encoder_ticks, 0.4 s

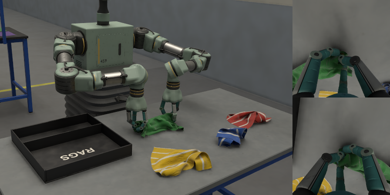R joints 78 27 -84 103 -138 115 128, 476 -96 25, 0 0 -100, 0 100 0, 9, tips 0 8 142, 15 4 142, -14 3 143. L joints 77 29 -83 105 -139 116 127, 472 108 23, 0 1 -100, -1 100 1, 14, tips 0 -10 140, 13 -5 142, -20 -1 143. Torso joints 344. Base. Camera 1580 -873 655, -75 56 -34, 59 81 4
2940,2356,1095,3224,478,3351,3500,9,0,8,142,15,4,142,-14,3,143,2929,2377,1105,3244,466,3364,3495,14,0,-10,140,13,-5,142,-20,-1,143,344,0,0,2048

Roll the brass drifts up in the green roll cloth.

2944,2355,1099,3225,482,3353,3500,11,0,21,132,-4,-2,131,11,-6,128,2935,2374,1108,3244,469,3366,3495,3,0,-18,135,-5,3,132,3,2,133,344,0,0,2048
